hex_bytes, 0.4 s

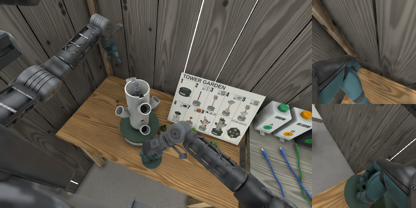R 16 680 210, 1 100 -3, -99 0 -15, 26, tips 15 23 125, 24 64 125, 6 65 126, -10 42 56. L -205 521 730, 30 94 -17, 46 -30 -83, 96, tips 16 17 120, 21 -109 123, 4 -112 123, -12 -112 119. Base. Camera 779, 4 79 61, 100 -5 0

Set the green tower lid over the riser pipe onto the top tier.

86777134181A8C7845E218028457E57FC7EE7FE8017ED7FB800800800800800800800800800000800800800800800800800800800800800800800800800
